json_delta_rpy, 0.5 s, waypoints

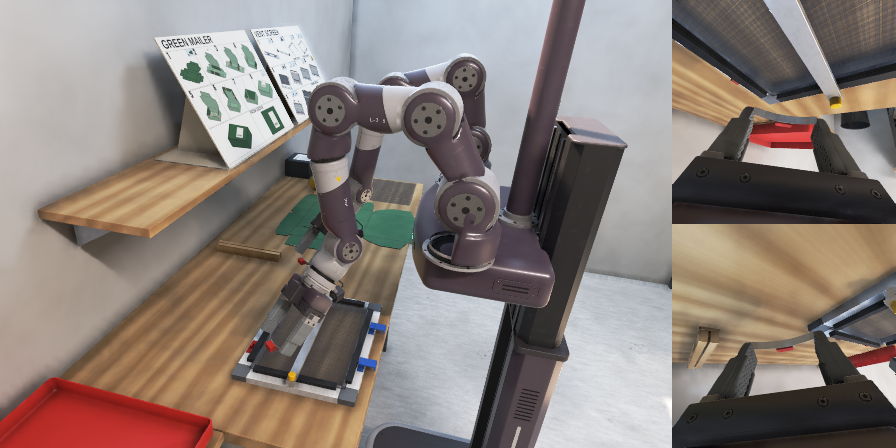R 431 -64 67, 47 48 -74, -71 70 0, 71. L 377 289 84, 44 50 -75, -75 66 1, 71. Base. Camera 110 945 681, 21 -87 -44, -97 -26 4

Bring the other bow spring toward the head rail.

{"right": {"position": {"x": 0.5, "y": -0.5, "z": -34.5}, "rotation": {"roll": -0.2, "pitch": -0.2, "yaw": -0.3}, "grip": 0.65}, "left": {"position": {"x": 0.0, "y": 0.1, "z": -0.2}, "grip": 0.65}}
